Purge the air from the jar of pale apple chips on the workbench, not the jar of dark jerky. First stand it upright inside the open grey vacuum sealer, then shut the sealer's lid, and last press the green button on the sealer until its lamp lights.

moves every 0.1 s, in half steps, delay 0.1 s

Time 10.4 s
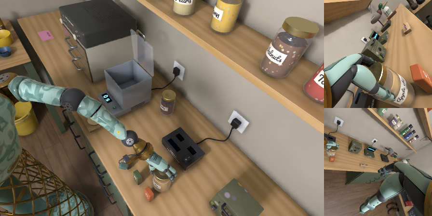C550 R438579248500600500599500486081t513490603i518589604m503590605e393572281 L516684322524597490410526536069t513505605i517422607m503425605e441620354

L489434522499496497500
L483412528498494499500
L477402536500490500500
L474404545500488500500
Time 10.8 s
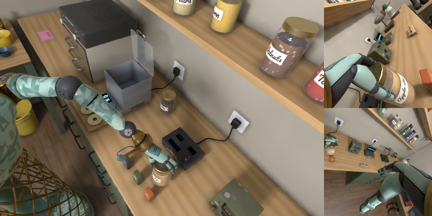C550 R439579248500600500599500486081t513490603i518589604m503590605e392572281 L514672326524597491409526533069t514505605i517422607m503425605e438607356

L470412559500484500500
L470422572500478500500t499465499i500511501
L468434582500474500500
L464444587502474501500
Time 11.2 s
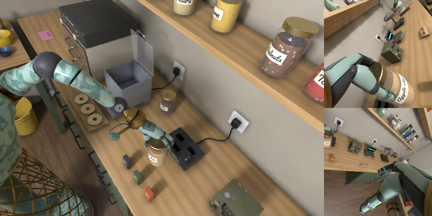C550 R438578248500600500599500486081t513490603i518589604m503590605e392572281 L509653338525597493406526522069t513505605i517422607m503425605e429590359

L462452590502472501500
L461460594500470500500
L458466595501470498500
L458470597503468499500
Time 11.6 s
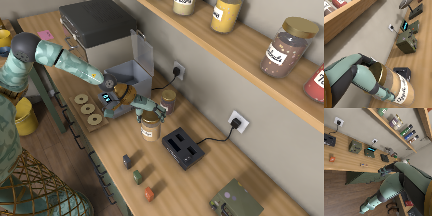C550 R438579249500600500599500486081t513490603i518589604m503590605e392572281 L501642358526597499403526502068t513505605i517422607m503425605e419580362

L458476597502468501500
L459480598502468501500
L459482598502468501500
L458486597502468501500e493496508
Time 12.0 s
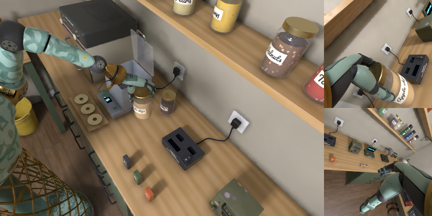C550 R438578249500600500599500486081t513490603i518589604m503590605e393572281 L493637379525597505406526479069t513505605i517422607m503425605e411575364

L457488599502468501500
L459488600503468499500
L459492600503466499500
L458494597502466501500
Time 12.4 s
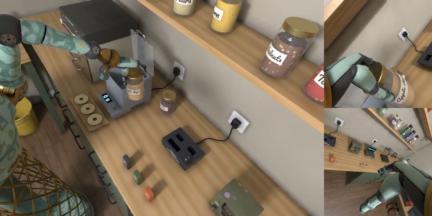C550 R438578249500600500599500486081t513490603i518589604m503590605e393572281 L484635401523597510413526457069t513505605i517422607m503425605e408573368

L458494595502468501500
L459494593504470501500
L465496585504472500500
L470498572503474499500
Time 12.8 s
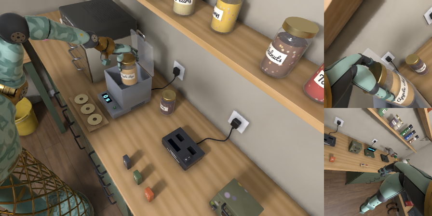C550 R438578249500600500599500486081t513490603i518589604m503590605e393572281 L475635423520597515426525438069t513505605i517422607m503425605e410574371

L474496554502480501500
L481494538504486501500
L488496519
hold
